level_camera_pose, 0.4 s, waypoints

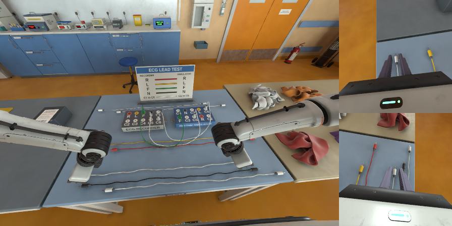R 327 486 203, 64 77 6, 9 0 -100, 24. L -366 487 144, -64 77 -6, -9 0 100, 24. Base. Head -4 46. Camera 536, 0 72 70, 100 0 0
R582622301564577506509500400024 L409622286436577494491500600024 B500500500 E500500

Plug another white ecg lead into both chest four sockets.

R582630301564577506510500400024 L409630286436577494491501600024
